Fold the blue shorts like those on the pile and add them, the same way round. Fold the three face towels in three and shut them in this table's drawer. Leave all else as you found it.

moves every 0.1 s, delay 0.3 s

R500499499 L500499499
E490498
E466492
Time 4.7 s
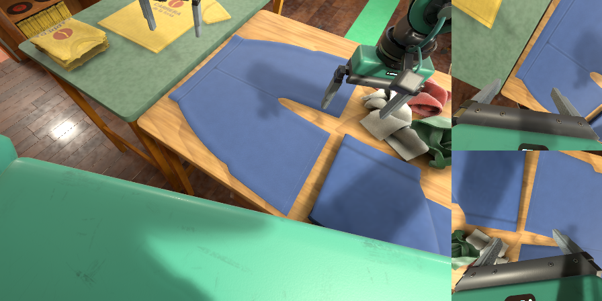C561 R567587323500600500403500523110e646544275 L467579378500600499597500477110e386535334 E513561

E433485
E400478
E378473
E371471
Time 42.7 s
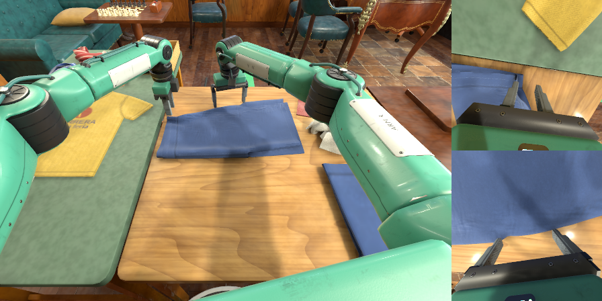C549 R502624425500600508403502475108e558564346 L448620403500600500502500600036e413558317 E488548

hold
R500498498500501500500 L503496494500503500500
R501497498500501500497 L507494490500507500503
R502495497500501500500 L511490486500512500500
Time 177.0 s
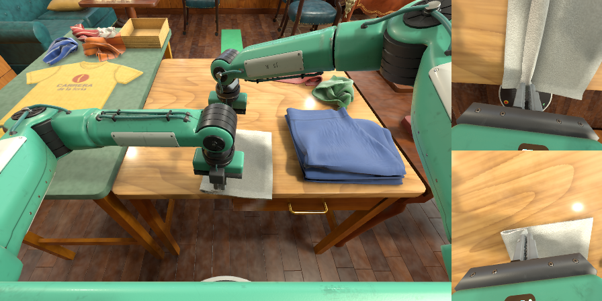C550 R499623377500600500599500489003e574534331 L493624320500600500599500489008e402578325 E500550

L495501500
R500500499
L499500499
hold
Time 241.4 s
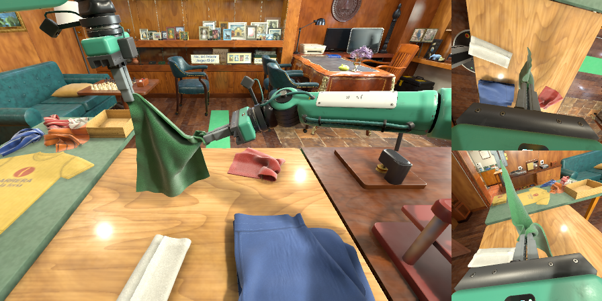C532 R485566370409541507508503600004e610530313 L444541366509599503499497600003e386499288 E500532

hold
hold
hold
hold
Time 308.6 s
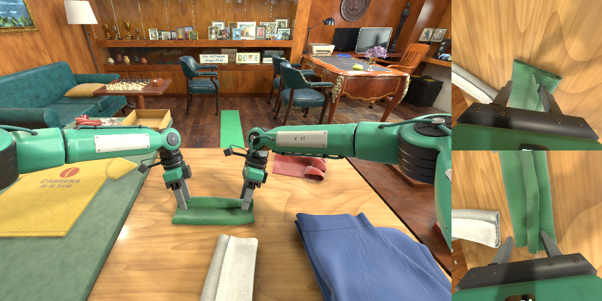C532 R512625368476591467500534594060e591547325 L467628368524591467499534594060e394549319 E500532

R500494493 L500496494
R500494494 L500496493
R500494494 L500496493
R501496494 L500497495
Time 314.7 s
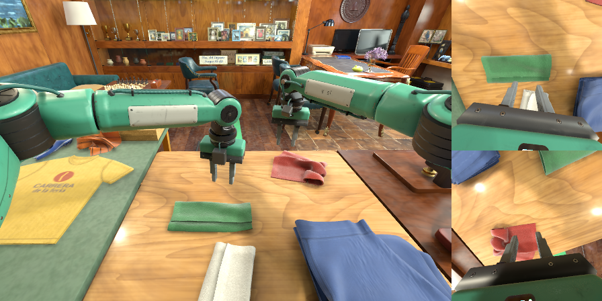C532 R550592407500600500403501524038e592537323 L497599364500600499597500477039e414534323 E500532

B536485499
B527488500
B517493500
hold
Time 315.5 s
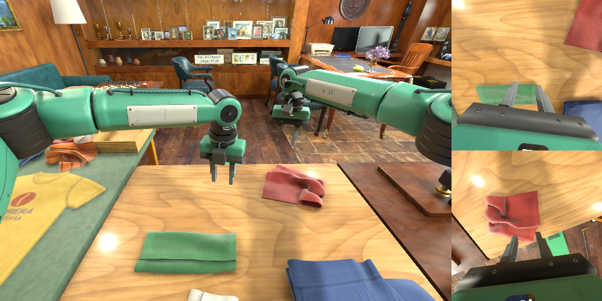C533 R550591405500600500403500524038e592536321 L497599362499600499597500477039e413533322 E500532

R500499500 L500500500 B502500500
B511500500
R499498498 B521500500
B527500500
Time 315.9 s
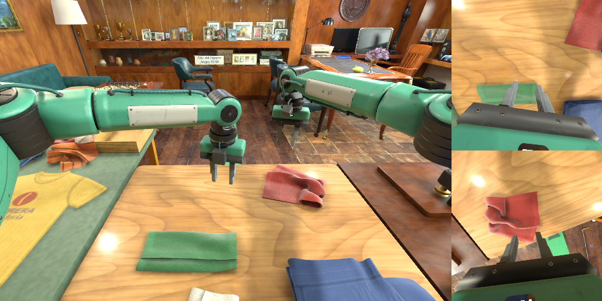C532 R550591406500600499403500524038e592536322 L497599363499600499597500477039e413534323 E500532

B525500500
B515500500
hold
hold
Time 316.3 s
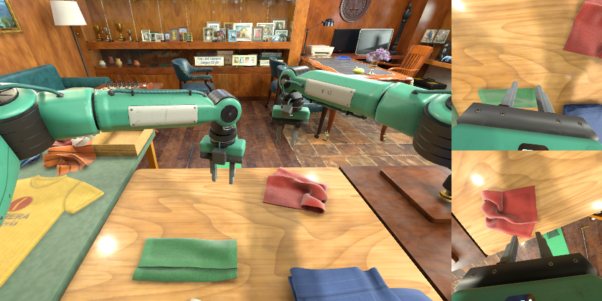C532 R550592406500600499403501524038e592537323 L497599363499600499597500477039e414534324 E500532

hold
hold
hold
hold
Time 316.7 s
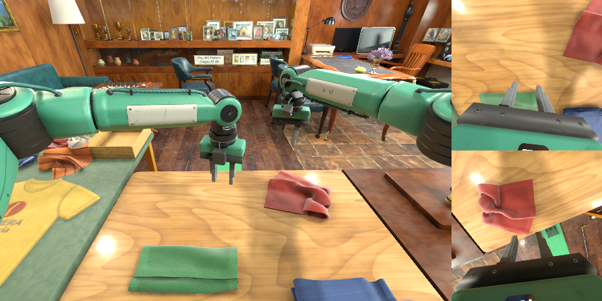C532 R550590406500600500403500524038e593536323 L497598363499600500597500477039e413534324 E500532

hold
hold
hold
R502500500500506500500 L502501500
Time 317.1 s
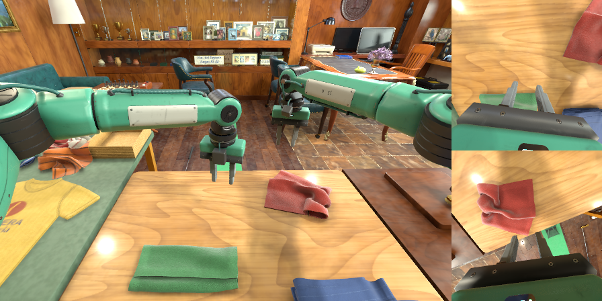C532 R550591406500600500403500524038e592536322 L497599363499600499597500477039e413534323 E500532

R504501500500514500500 L505502501
R506501501500522500500 L508502501
R508502502500528500500 L510503502
R508502502501531500500 L511503502
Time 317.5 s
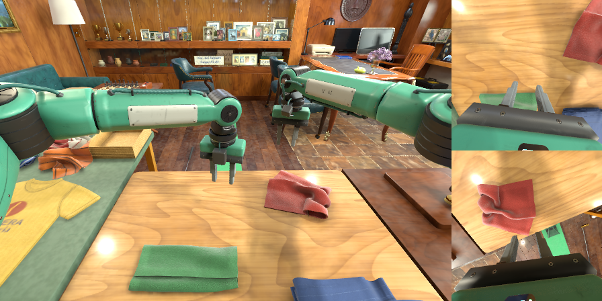C532 R550591406500600500404500530038e593536322 L497599363499600499597500477039e415534323 E500532

R508503502501531499500 L511504502
R508503502500531499500 L511503502
R507504502500531500500 L511504502
R507504502501531500500 L511504503
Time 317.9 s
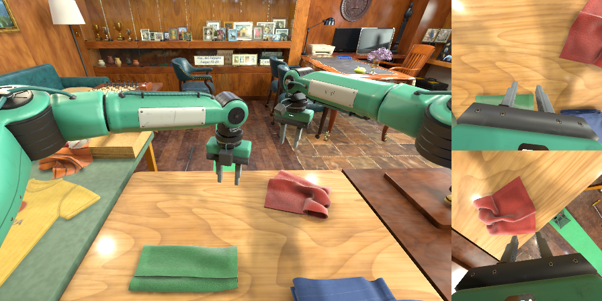C532 R554593407500600500425500566038e593537322 L502601364499600499597500477039e419536325 E500532

R506504502501531500500e495501503 L511504502
R505504502500531500500 L511503502
R505503502500531499500 L510503502
R505505502500531499500 L511504502
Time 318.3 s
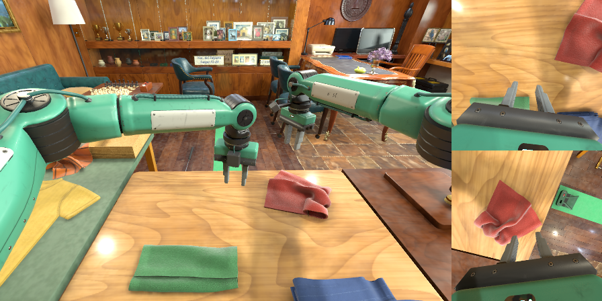C532 R557595409500600500463500593038e593537322 L507603366499600499597500477039e424537326 E500532

R504505502501531500500 L511504502
R503505502501531500500 L511504502e515503502
R502505501500531500500 L511504502
R501505501500531499500 L510503502
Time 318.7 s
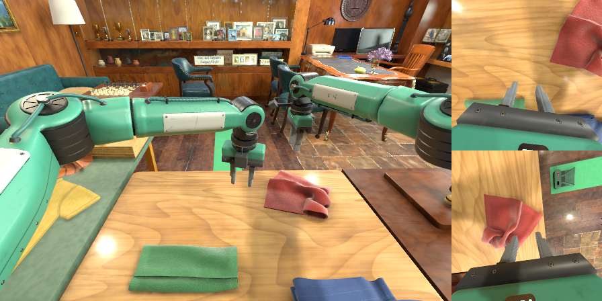C532 R559597410500600499508501600038e592538323 L512605367499600499597500477039e430539327 E500532

R501506502500531499500 L510504502
R500506502501531500500 L511503503
R500507501501531500500 L511504502
R500507501500531499500e489504504 L511504502
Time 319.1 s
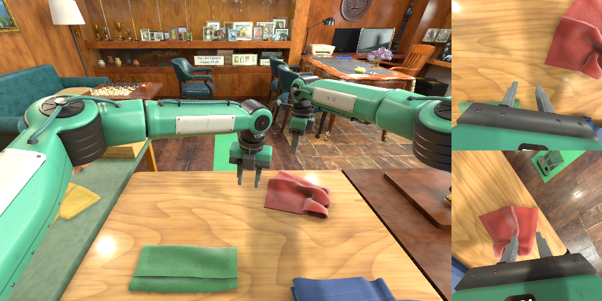C532 R561600412500600499557500582038e591539323 L517608369499600499597500477039e435540328 E500532

R500507502500531499500 L511504502501500499500
R499506502500531500500 L510504502
R500508501500531500500 L510503502
R501508502501531499500 L511503502
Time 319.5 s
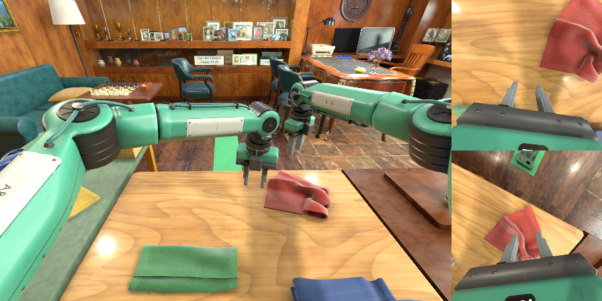C532 R561604413500600500585500552038e589540324 L522609370499600499597500477039e440542328 E500532

R500508501501531499500 L511503503
R499509501500531500500 L511504502
R499510501500530500500 L510504502
R500510502500531499500e493516504 L510504502
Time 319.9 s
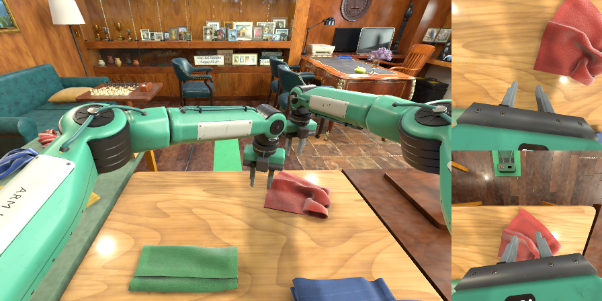C532 R561608415500600500600500502038e588542325 L527612372500600500597500477039e446545328 E500532

R500508501500530499500e493514504 L510504502
R500507500500525500500 L508503502
R499505500501518500500 L506501501
R498502499500509500500 Le507500499
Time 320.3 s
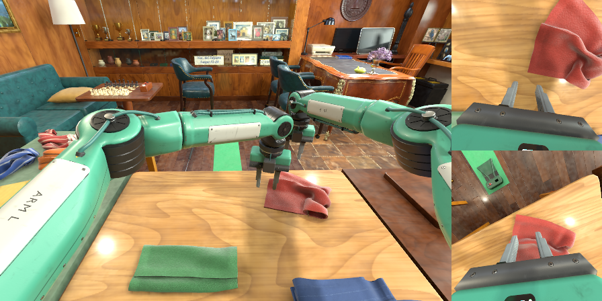C532 R561612416500600500593500462038e586545326 L532613373500600500597500477039e451547328 E500532

R499499499
hold
R499499498
L500499499
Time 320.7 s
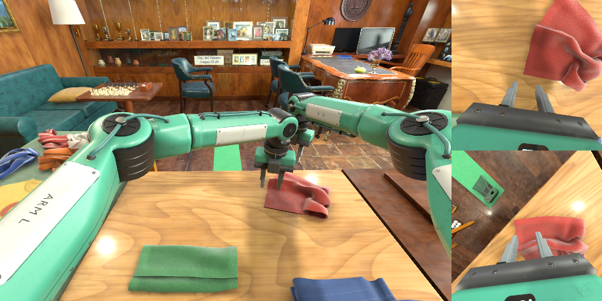C532 R561614416499600500582500443038e585546326 L534614374500600500597500477039e454547327 E500532

R499501498 L501502499500501500500
R499503499501500499500 L503505499
R500507499 L505509499
R500509499500501500500 L507511499501501500500
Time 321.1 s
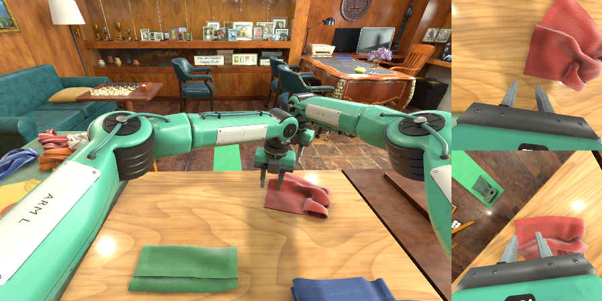C532 R561615416499600500582500443038e585547327 L534615374500600500597500476039e454547328 E500532

R500510499500501500500 L507513499
R500510499 L507513499500501500500
R500511499 L507513499500502500500
R500511499 L506514499
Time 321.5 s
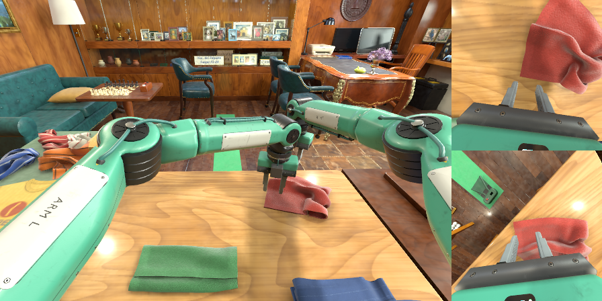C532 R562619417500600500582500443038e585549327 L537620374500600500597500475039e457551327 E500532

R499512499 L504514499
R499513499501501500500 L502514500500501500500
R499514499 L501515500
R500514499 L501514499e506508498
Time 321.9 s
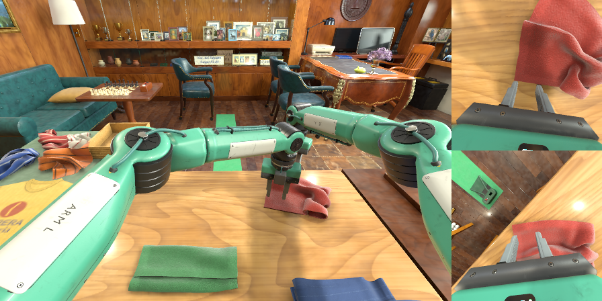C532 R562625417500600500582500442038e585552327 L540627374500600500596500473039e461555327 E500532

R499512499 L500511498
R499508498500500499500 L499506499
L499503499
hold
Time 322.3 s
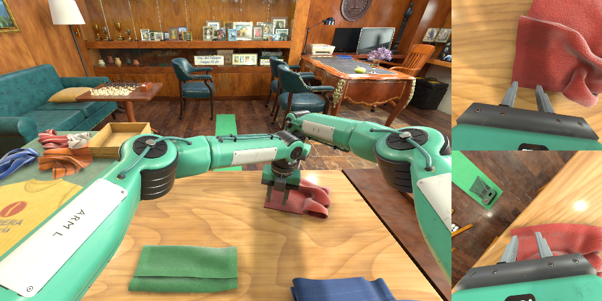C532 R562631417500600501581500442038e584555328 L541632374500600500596500473039e463558327 E500532

hold
hold
hold
hold
L498498499
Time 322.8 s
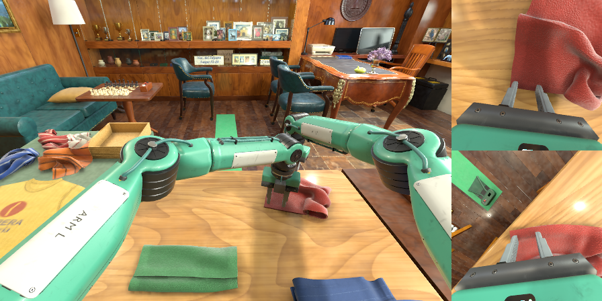C532 R562632417501600500581500442038e584556328 L541633374500600500596500473039e463559327 E500532

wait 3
R500500499
R500501499 L499501498
R499502498 L499503499
R499503498 L499503499
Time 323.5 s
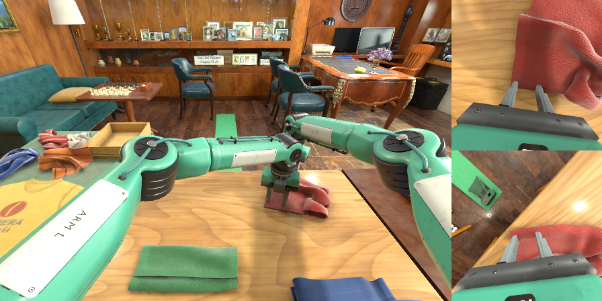C532 R562632417501600501581500442038e584556328 L541633374500600500596500473039e463559327 E500532

R499503498 L499502499
R499502498 L499502499
R499502498 L499502499
R499502498 L499502499
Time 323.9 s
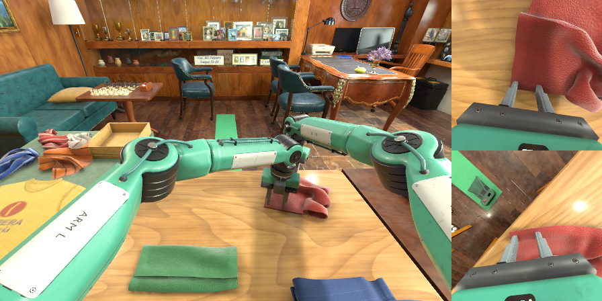C532 R562633417501600500581500442038e584557328 L541635374500600500596500473039e463560327 E500532

R499502498 L499503499
R499503498 L499503499
L499503499500500500497
L499503499500500500509
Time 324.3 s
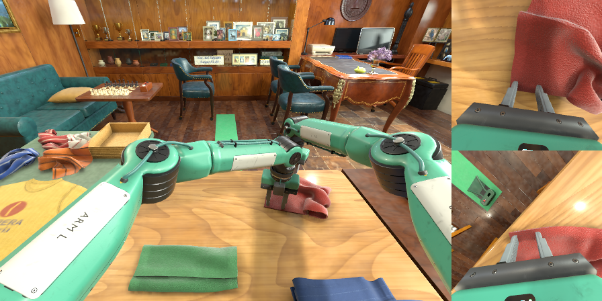C532 R562634417501600501581500442038e584558328 L541636374500600500596500473039e463561327 E500532

hold
hold
R500503498 L499503499
hold
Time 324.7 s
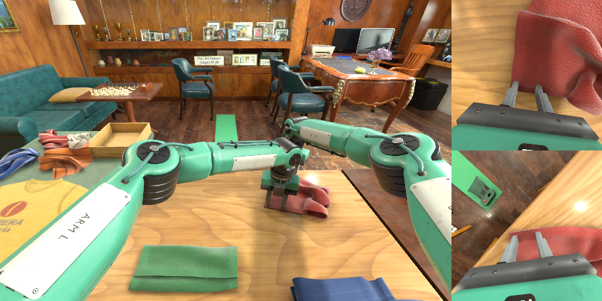C532 R562634418501600501581500442038e584558329 L541637374500600500596500473038e463561327 E500532

R500503498499500500496 L500503498500500500496
hold
R501503497500500500496 L501503498
R502502496 L501503498500500500496
R503502496500500500496 L502502498
R502503497 L502503498500500500496
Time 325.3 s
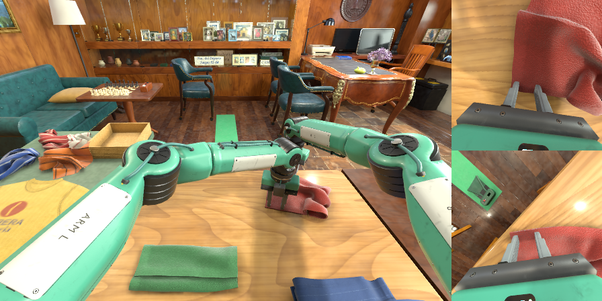C532 R562635418500600501581500442031e584558329 L541637374500600500596500473034e464561327 E500532

R502503497499500499496 L503503498
L502502498500500500496
R502503497500500500496 L502503497
R503503496 L502503497500501500496
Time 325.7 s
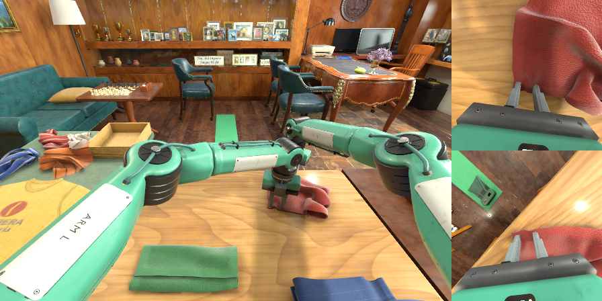C532 R563634417500600501581501442023e586557328 L542637374500600501596500473026e465561327 E500532

R503503496500500500496 L503503497
L502503498499500500496
R502503497499500499496 L502503498
L501503498500500499496
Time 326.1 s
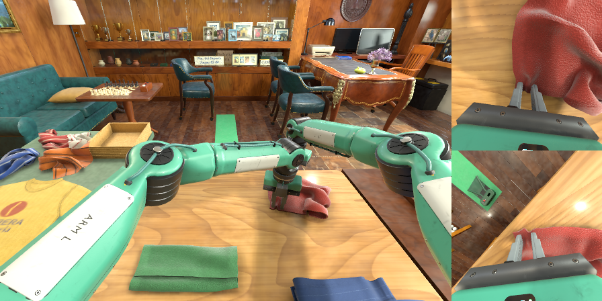C532 R564634416500600501581501442016e587557328 L543637374499600501596501472018e465561327 E500532

R501503498500500500497
R500503498500500500500 L499502498500500500497
R500503498500500500497
L500503499500500500497
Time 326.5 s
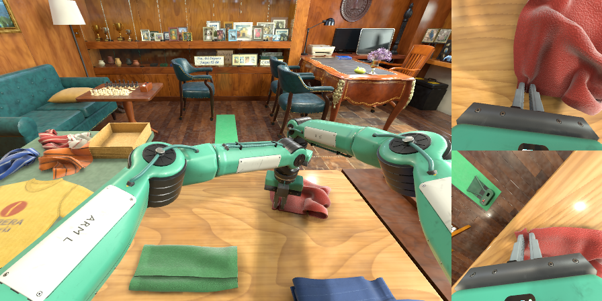C532 R564635416500600501581500442009e588557328 L544637374500600500596500473011e466562327 E500532

hold
hold
R500503498499500499497 L499503499
R500502498 L499502499
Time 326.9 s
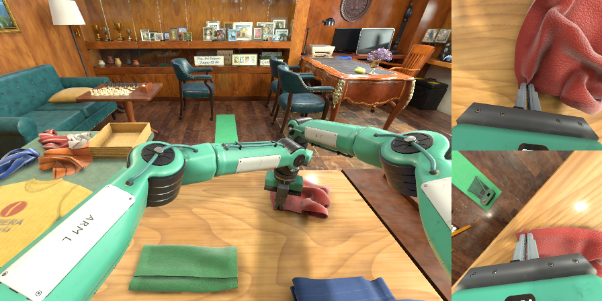C532 R564634416500600501581501442004e588556328 L544637374500600501596500473004e466562327 E500532

R500497500499499500500 L499497498499501500506
R500490501499498500506 L499490496499502500500
R500480500 L499479495500502500500
R499470499500499500500 L498470495500502500500
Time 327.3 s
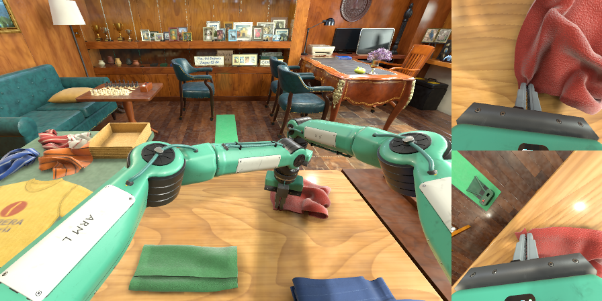C532 R564634416501600500582500442003e587557328 L544636373500600500596500473004e466561326 E500532

R499466498501499500500 L497467495501504500500
R498468498501500500500 L495469495501507500500e494482500
R498469499501501500500 L493469497501507500500e493482500
R497469498501501500500 L492469497501506500500e492484500
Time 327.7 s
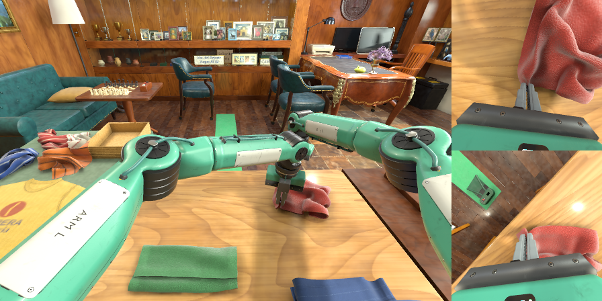C532 R564625416500600500583499444004e587551327 L544627372500600500595500469005e463555326 E500532

R497469497502501500500 L491469497501505500500e492485500
R496469497 L490469497501505500500e491483499
R497469497501501500500 L490470497501505500500
R496470496501501500500 L489470498501505500500
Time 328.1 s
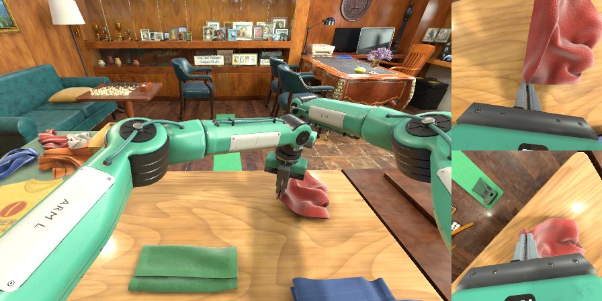C532 R564612416501600501582500443004e589544325 L541614371500600502592501460004e458547326 E500532

R496470496501501500500 L488470498501506500500
R496470496502502500500 L486471498502506500500
R495470497502505501500 L485472499502508501500
R494472496502507501500 L483472501502510502500
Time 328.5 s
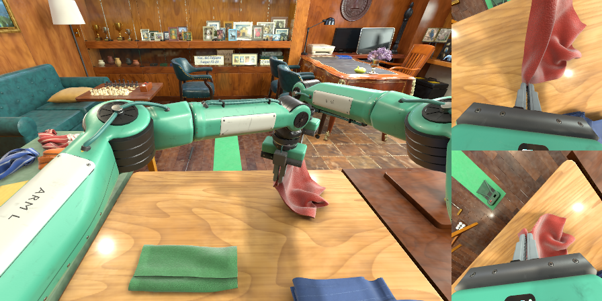C532 R562598415501600504582502442004e589537323 L536600370500600504588502453004e453539326 E500532

R492473496503508501500 L483473502502510501500e488486497
R491474495503508500500 L481474503502509501500
R491474494502507500500 L480475503502509501500
R490476494502507501500 L479476504502509501500
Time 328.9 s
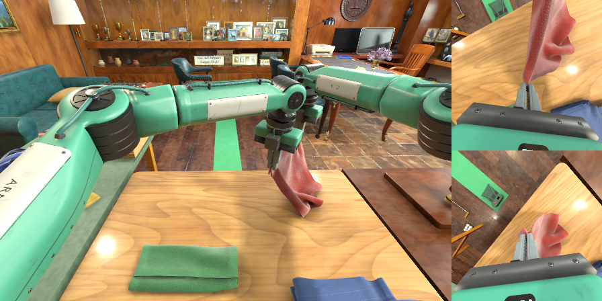C532 R561588414500600506577504436004e590530321 L531589371500600507582504443004e446533325 E500532

R489477495502507501500 L478477504502509501500
R489477495502507501500e491488498 L477478504502509501500
R487478494502507501500 L476478505502509501500
R487479494502507501500 L475479505502508501500
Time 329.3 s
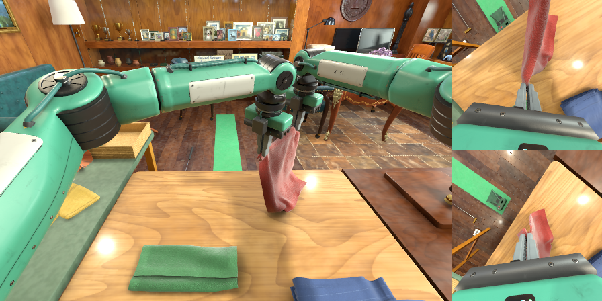C532 R557577412500599510569507428004e590524319 L522579373499600510574507433004e439528324 E500532

R487482494502507500500 L475482506502508502500e484492496
R486483494502507500500 L474483507502509502500
R485485493502508501500 L473485507502510501500
R484488494502508501500 L471489507503510501500
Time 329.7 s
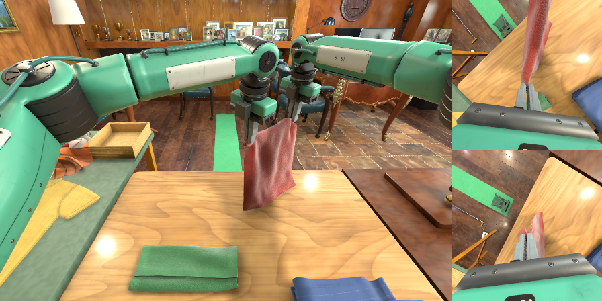C532 R551568410500599513561511421004e588519316 L511570376499599513563511423004e431524322 E500532

R482492494502509501500 L470493508503510502500
R481496494502510502500 L470495509502511502500
R481497494502510502500 L470497509501511502500e481502497
R480497494502510502500 L470498510501510502500
